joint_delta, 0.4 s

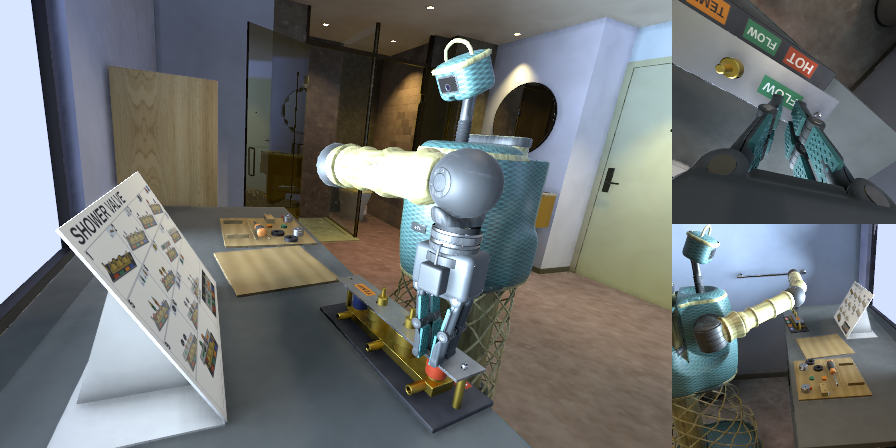R joints 99 -20 91 57 -81 -93 71, 679 450 91, 0 0 -100, -11 99 0, 15. Torso joints 497. Base. Camera 1056 693 364, -58 -78 -25, -81 58 9

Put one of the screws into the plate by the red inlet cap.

R492499511487483495033500 B500500500
